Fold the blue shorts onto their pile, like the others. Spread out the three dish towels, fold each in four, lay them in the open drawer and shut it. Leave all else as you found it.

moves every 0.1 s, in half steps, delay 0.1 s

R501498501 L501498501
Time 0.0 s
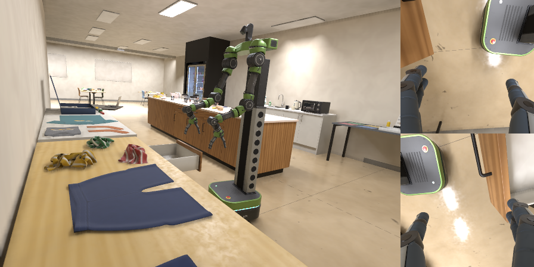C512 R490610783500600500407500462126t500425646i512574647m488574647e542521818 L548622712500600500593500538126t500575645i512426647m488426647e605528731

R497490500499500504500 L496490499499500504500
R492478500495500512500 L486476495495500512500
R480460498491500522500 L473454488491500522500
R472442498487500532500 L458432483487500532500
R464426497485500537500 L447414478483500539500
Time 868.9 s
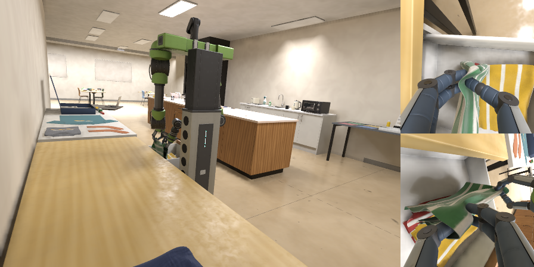C512 R435620693447564555480427565000t500496641i512506644m488506645e543562699 L410622732468595506581524554000t500505640i512492644m488492645e431564635

hold
hold
hold
hold
hold
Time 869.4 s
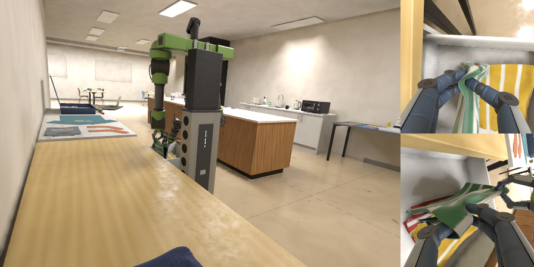C512 R435620693447564555480427565000t500496641i512506644m488506645e543562699 L410622732468595506581524554000t500505640i512492644m488492645e431564635

hold
hold
hold
hold
hold
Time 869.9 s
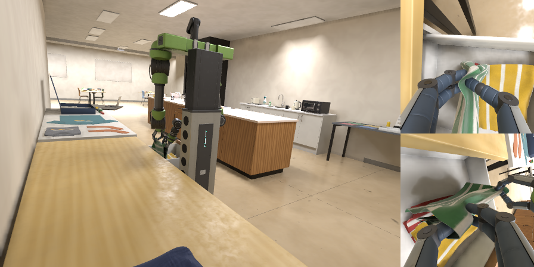C512 R435620693447564555480427565000t500496641i512506644m488506645e543562699 L410622732468595506581524554000t500505640i512492644m488492645e431564635

hold
hold
hold
hold
hold
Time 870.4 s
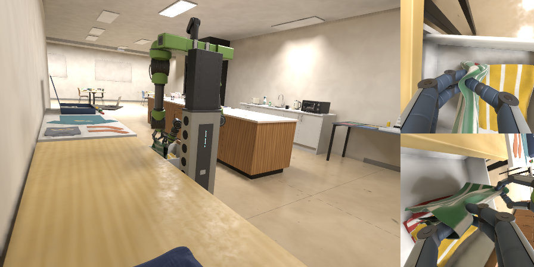C512 R435620693447564555480427565000t500496641i512506644m488506645e543562699 L410622732468595506581524554000t500505640i512492644m488492645e431564635

hold
hold
hold
hold
hold
R509504502499500501500 L507506504
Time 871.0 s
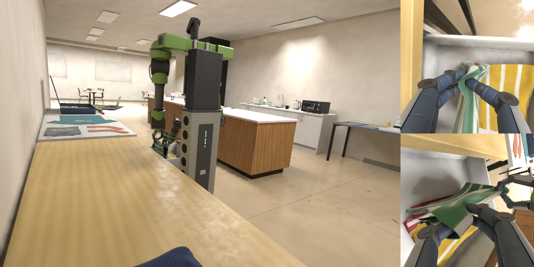C512 R435620693447564555480427565000t500496641i512506644m488506645e543562699 L410622732468595506581524554000t500505640i512492644m488492645e431564635

R519512509 L516514509500498503500
R533526517494498503500 L529526516500498506500
R543534524493498502500 L539534522
R551542528490498502500 L546540526500500508500
R555544529490498502500 L548542528
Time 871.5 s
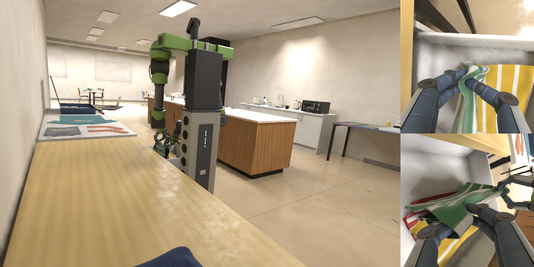C512 R439624696445565553481428567000t500496641i512506644m488506645e547560700 L414626734466594506580526554000t500505640i512492644m488492645e431564636

R555546529490498502500 L549544529500500508500
R555544529492498503500 L549544529499500507500
R552544529492498503500 L548542528499500507500
R552544529 L546542526499500507500
R551544528494500503500 L544540526499500507500
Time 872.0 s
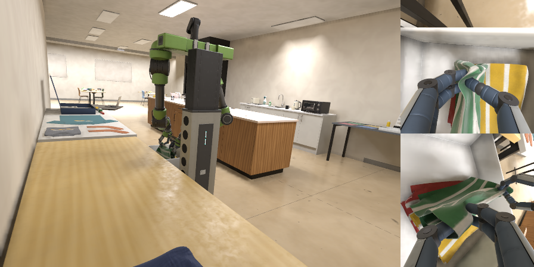C512 R450633703443567548481433572000t500496641i512506644m488507645e559556697 L425636741460592505578531554000t500505640i512492644m488492645e433563644

R549546526494500503500 L544540526497500506500
R549544526493498505500 L544540526
R549544526493498505500 L544540526497500506500
R548544528493498505500 L542540525
R546544526494498503500 L542538525497498506500
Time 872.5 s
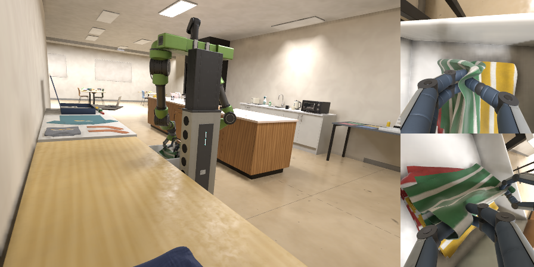C512 R459642708441567544482435574000t500496641i512506644m488507645e565553688 L434644746456590503577536553000t500505640i512492644m488492645e435560653

R543540524494500503500 L538534524497498506500
R541536521494500503500 L535530521496498504500
R539532520493500505500 L533528520496500504500
R536530520493498505500 L531526520497500506500
R532526516 L528522517
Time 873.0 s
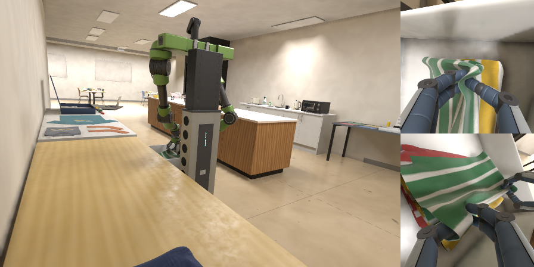C512 R467649713439567541484438577000t500496641i512506644m488507645e563552674 L441651750453588500575540553000t500505640i512492644m488492645e439556665

R525520512496498502500 L520516513499500504500
R516514506 L512508508
L506504503
R506504500500500500500
hold
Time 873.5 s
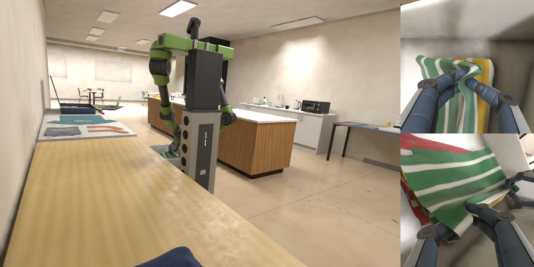C512 R470652715438567540484439578000t500496641i512506644m488506645e559553667 L444653752451587499574542553000t500505640i512492645m488492645e442553670

L499498499
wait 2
R506504500 L503504503
R510508501t500516491i500486493m500485492 L509508505
R513510504t500513494i500489495m500488494 L510508507t500485492i500515493m500516493
R511508502t500511495i500491496m500489495 L509506505t500486493i500514493m500515493
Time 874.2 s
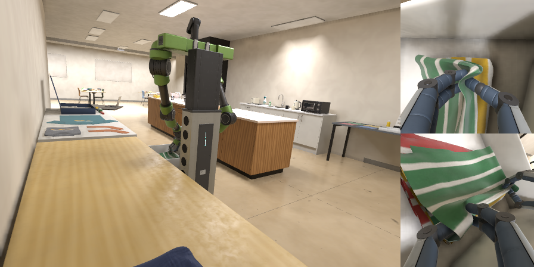C512 R471653715438567540485439578000t500496641i512506644m488507645e558553665 L444654753451587499574542553000t500505640i512492645m488492645e443552672

Rt500506497i500494497m500493497 L504502504t500491496i500510495m500511495
R504500498t500496501i500502500m500501500 Lt500503502i500499500m500499500
Rt500488504i500509502m500508502 L500496500t500512505i500492502m500492502
R501496499i500509502 Lt500514505i500491502m500491502
Rt500487503i500512502m500511501 L500496497t500515503i500488501m500489501
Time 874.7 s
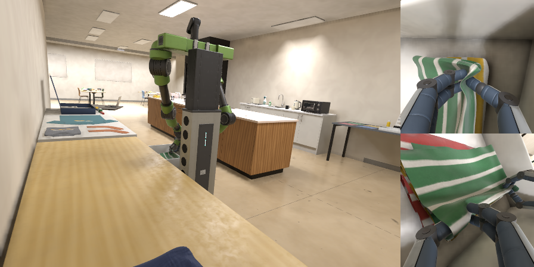C512 R472654716438567540484439578001t500491643i512509645m488509646e557553664 L445654754451587499574542553002t500509643i512490645m488490645e443551674

R500496497499500499500t500495501i500505501m500505500 L500494497t500506501i500495501m500495501
R502498491494496495500t500494500i500506500m500507500 L500492497t500506500i500493500m500493500
R504498487488492486500t500497500i500503500m500503500 L500488497i500496500m500496500
R505500483484490482500t500495500i500506500m500506500 L500486497t500506500i500493500m500493500
R506500481481488480500i500503500m500503500 L500484497t500503500i500497500m500497500
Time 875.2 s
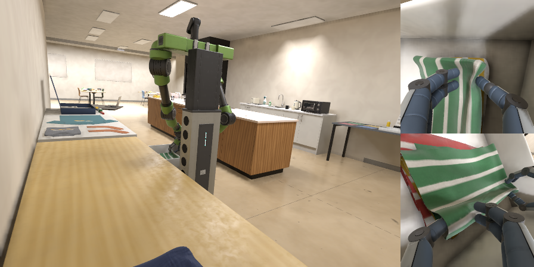C512 R473653715439571536480443580025t500478646i512520647m488520647e556553664 L445653753451587499574542553029t500524646i512478647m488478647e443552672

R508500480481488480500t500495500i500505500m500505500 L499482499t500506500i500493500m500493500
R508496480482488478500i500503500m500503500 L497478497501500499500t500503500i500496500m500497500
R508484483485490475500i500503500m500503500 L493464496503500494500t500504500i500495500m500495500
R511474483487492472500t500498500i500502500m500502500 L488450495505500491500t500503500
R511464483490492469500 L483440492507502490500
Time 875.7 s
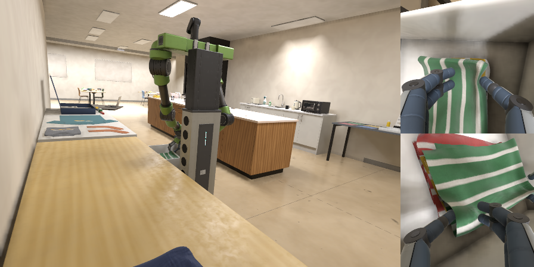C512 R474653711449583522467457584036t500473646i512526647m488526647e554555666 L445649753453588500575540553042t500530646i512470647m488471647e441555667

R509462484493492472500 L483436492507502490500
R507470487495494479500 L487452493505502491500
R504484493
L497488497
hold
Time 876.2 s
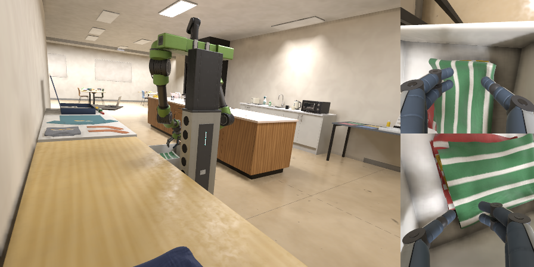C512 R476648708461590516458466584038t500472646i512527647m488527647e555555670 L443639753458591504577534554045t500532646i512469647m488469647e438558660

hold
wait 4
R497500497
hold
hold
hold
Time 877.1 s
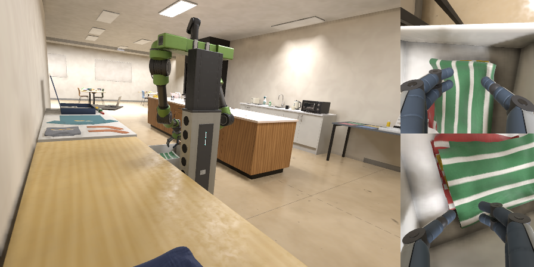C512 R476648708461591516457467584038t500472646i512527647m488527647e555555670 L442639753458591504577534554045t500532646i512469647m488469647e438558659

hold
R499486507503494503500 L496490499
R495470517505488507500 L493478499501500499500
R492448533508480512500 L489460500501500496500
R486432544511474515500 L484446499500500494500
R484422553512468519500 L482436499501500493500
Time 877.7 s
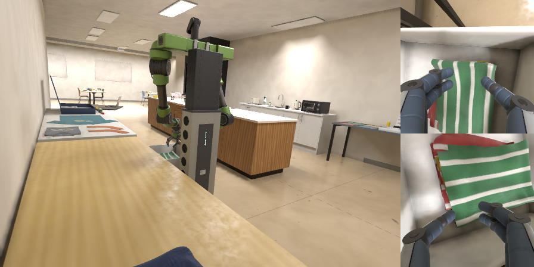C512 R475644711458589515454464581038t500472646i512527647m488527647e554555668 L442637753459591504578533554045t500532646i512469647m488469647e438559658

R483418557514466521500 L480434501501500493500
R486424560514466521500 L477438501501500493500
R490434564514466521500i500501500m500501500 L472442501500500494500
R496448572514466521500 L463450502500500494500
R500460576514464521500 L459456503500500494500
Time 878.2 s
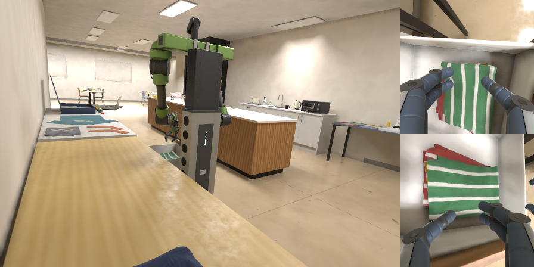C512 R472629722443581511444451566038t500472646i512527647m488527647e546555662 L438625753463593504579529554045t500532646i512469647m488469647e435560656

R502468581515464519500 L453460503500500494500
R503470579515464519500t500499500 L453462503500500494500
R504470582514466521500 L453462503500500494500
R505470580514466521500 L453462503500500494500
R506472579514466521500 L455462502500500494500
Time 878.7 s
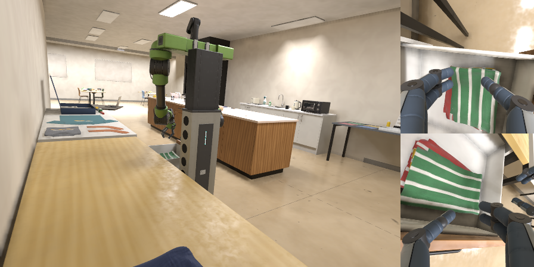C512 R472622738430572503438437547039t500471646i512527647m488528647e533559665 L429617754467594504580526554045t500532646i512469647m488469647e433560656

R510476575514464521500i500501500m500501500 L455464502500500494500
R525486564514464521500 L455470502500500494500
R540496551514464521500 L455476502500500494500
R554504539514466521500 L455480502500500494500
R559508533514466521500 L456480503500500494500
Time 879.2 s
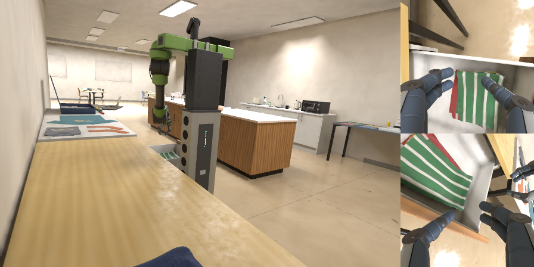C512 R475618752421561491439425526040t500471646i512528647m488528647e525563677 L420611755471596504581522553045t500532646i512469647m488469647e430559658

R559510533515466519500 L458480502501500496500
R559510533515464519500 L456480503501500496500
R559510533515464519500 L458482502500500494500
R561512531514466521500t500499500i500501500m500501500 L455482502500500494500
R558522526512468519500 L458484502500500494500
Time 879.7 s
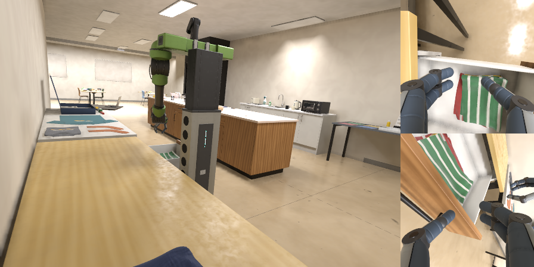C512 R486620758417551477447415504040t500471646i512528647m488528647e521564686 L412607756475597504582519554045t500532646i512469647m488469647e427558660

R556534519512470516500 L460486502501500496500
R553554508511474515500 L465488500501500496500
R551572498509480511500t500499500m500501500 L469490499501500496500
R549586491507482510500 L472492498501500496500
R546588488506484508500 L473492500500500494500
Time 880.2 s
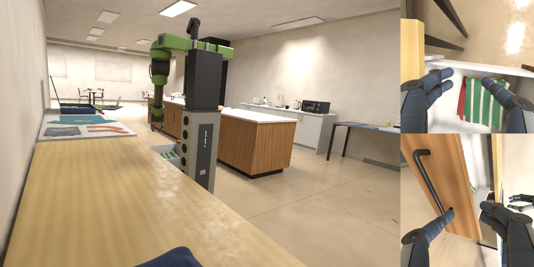C512 R497628761417543464458410488042t500470646i512529647m488529647e522564697 L405605757478597505583516554045t500532646i512469647m488469647e424557662

R541578488506486505500 L479494500
R532562492504490504500 L482494499
R520538493 L487496499
R510518495
hold
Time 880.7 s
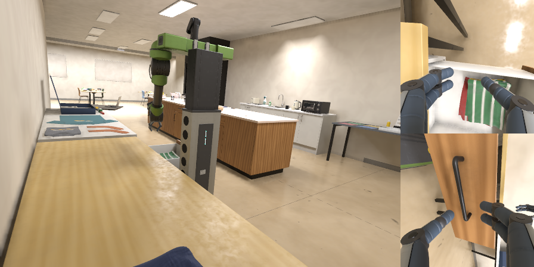C512 R505642760418540458464408482043t500469646i512529647m488530647e525563706 L400604757481598504583514554045t500532646i512469647m488469647e421556663

hold
hold
hold
R494504495501498501500m500499500
R487512488t500501500i500499500
R476520478500496503500t500505499i500496499m500497499
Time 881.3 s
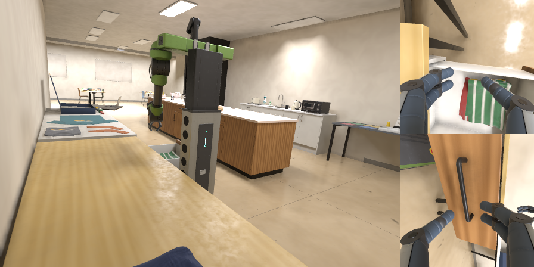C512 R505643759419540458464409481043t500469646i512529647m488529647e525563706 L400604758481598504583514554045t500532646i512469647m488469647e421556663

R468526473499496504500t500504500i500496500m500496500
R463530469497496506500t500507498i500494499m500494499
R463530469497496503500t500503500i500497500m500497500
R465526470t500504499i500497499m500497499
R468520476t500510497i500492498m500493498
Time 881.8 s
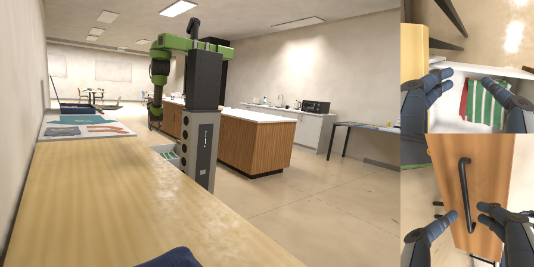C512 R498649754419538455467407482030t500476645i512523646m488524646e524563705 L400604758481598504583514554045t500532646i512469647m488469647e421556663

R471514479t500501500i500499500m500499500
R475510483t500508498i500493499m500493499
R482506487t500497502i500501501m500500501
Rt500504500i500497500m500497500
Rt500496502i500502501m500502501
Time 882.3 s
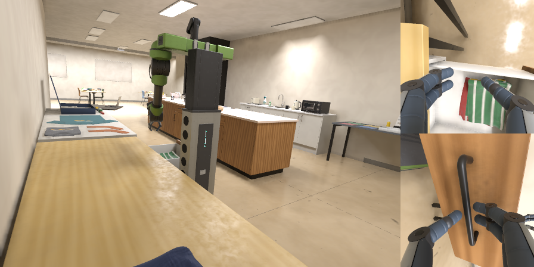C512 R494652751419538455467407482020t500482644i512518646m488519646e523564703 L400604757481598504583514554045t500532646i512469647m488469647e421556663

Rt500500501i500498501m500498501
Rt500501500i500499500m500499500
Rt500510497i500493498m500493498
Rt500502500i500498500m500498500
Rt500506498i500494499m500495499
Rt500497501i500501501m500500501
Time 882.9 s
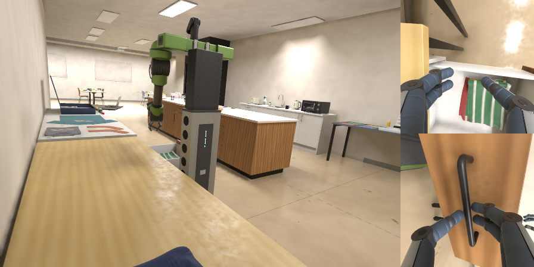C512 R494652751419538455467407482011t500487644i512515645m488515645e523564703 L400604757481598504583514554045t500532646i512469647m488469647e421556663

Rt500508497i500494498m500494498
Rt500517492i500487494m500487495
Rt500522488i500482492m500482492
Ri500482492
Rt500521489i500481492m500482492
hold
hold
Rm500482492
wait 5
R503498500
hold
hold
R491498492
R481496485
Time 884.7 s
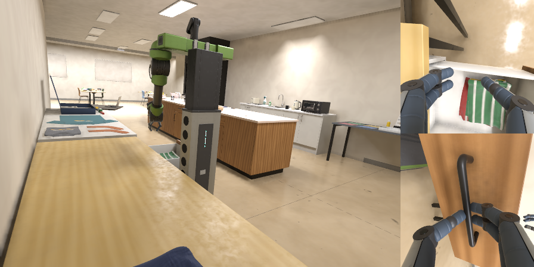C512 R493652751419538455467407482006t500490643i512512645m488513645e523564703 L400604757481598504583514554045t500532646i512469647m488469647e421556663

R462496473
R443498461499500501500
R427498449i500485492m500485493
R429494454t500520489i500491496m500491496 L497498494501500499500
R433494452
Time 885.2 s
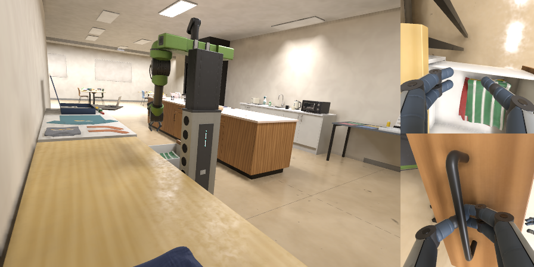C512 R486652746420538455467408481000t500495640i512500640m488501640e522564697 L400604758481598504583514553045t500532646i512469647m488469647e421556663

R426496448
R424496447
R423496445
R424496447
R424496447
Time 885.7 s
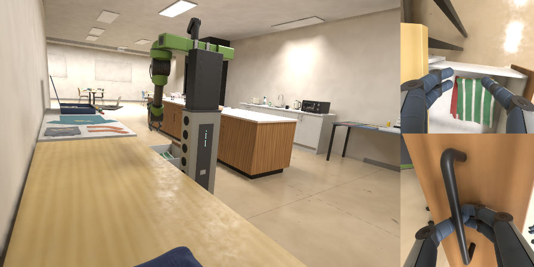C512 R473652738419538455467407482000t500495641i512500640m488501640e522564690 L400604758481598504583514554045t500532646i512469647m488469647e421556663

R426494448m500493497
R426496448
R426496448
R424496447
R424496447t500518491
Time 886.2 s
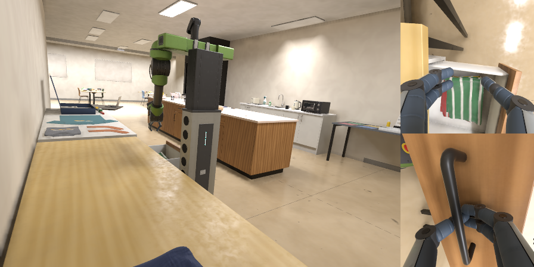C512 R461652731419538455467407482000t500495641i512499640m488501641e524564686 L400604758481598504583514554045t500532646i512469647m488469647e421556663

R426494448
R426494448
R426496448
R426496448
R426496448m500493497
